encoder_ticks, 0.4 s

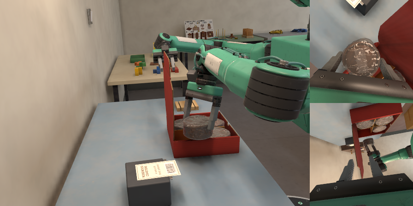R joints 88 67 -76 100 148 -67 116, 560 -240 237, -2 91 -42, -100 -2 0, 40. L joints 103 34 -90 121 88 -101 123, 496 130 135, 24 20 -95, 61 -79 -1, 95. Torso joints 471. Base. Camera 645 960 492, -2 -95 -32, -100 4 -6
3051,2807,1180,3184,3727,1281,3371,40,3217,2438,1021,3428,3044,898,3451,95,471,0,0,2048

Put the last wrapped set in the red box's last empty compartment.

3052,2807,1180,3186,3727,1282,3372,40,3197,2301,1008,3313,3035,898,3545,87,472,0,0,2048
